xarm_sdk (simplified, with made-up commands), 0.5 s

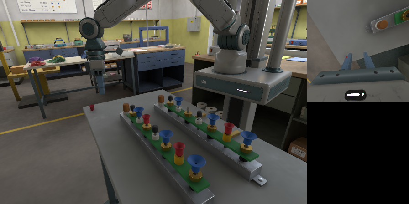R 640 -219 112, 0 0 -100, 44 90 0, 36. Base. Camera 887 412 326, -58 -72 -40, -77 64 -4
arm.set_servo_cartesian([640.3, -218.7, 112.3, -179.8, 0.0, 154.0])
arm.set_gripper_position(274)
base.move(0.0, 0.0, 0.0)

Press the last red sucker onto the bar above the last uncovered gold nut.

arm.set_servo_cartesian([668.3, -303.0, 57.9, -179.8, 0.3, 153.9])
